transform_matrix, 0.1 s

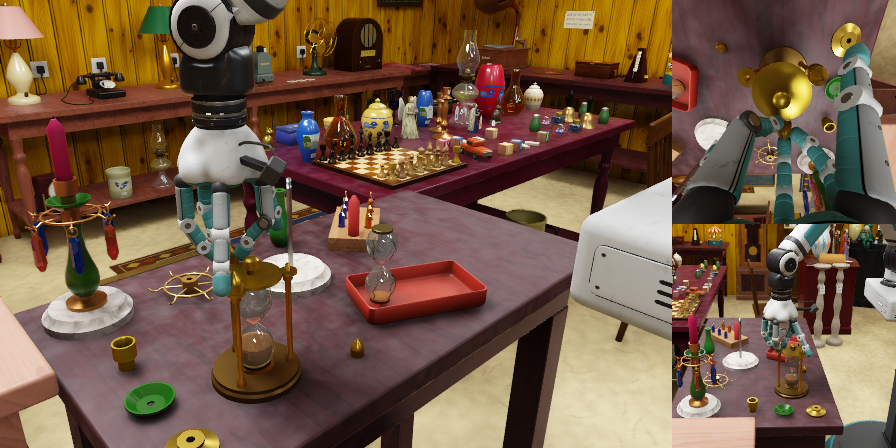R 523 331 160, 0 0 -100, 79 61 0, 13, tips 0 -14 146, 98 -32 142, 9 12 147, -9 13 146, -90 -29 145. Camera -24 628 433, 71 -60 -37, -65 -76 0
matrix: -0.608 0.794 0.004 0.523 0.794 0.608 -0.001 0.331 -0.003 0.002 -1.000 0.160; gripper: 0.013; thumb: 0.000 -0.014 0.146; index: 0.098 -0.032 0.142; middle: 0.009 0.012 0.147; ring: -0.009 0.013 0.146; little: -0.090 -0.029 0.145

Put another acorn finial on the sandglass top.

matrix: -0.198 0.980 0.006 0.524 0.980 0.198 0.004 0.331 0.003 0.007 -1.000 0.158; gripper: 0.000; thumb: 0.000 0.000 0.138; index: 0.100 -0.033 0.140; middle: 0.001 0.002 0.141; ring: -0.002 0.003 0.140; little: -0.089 -0.029 0.145
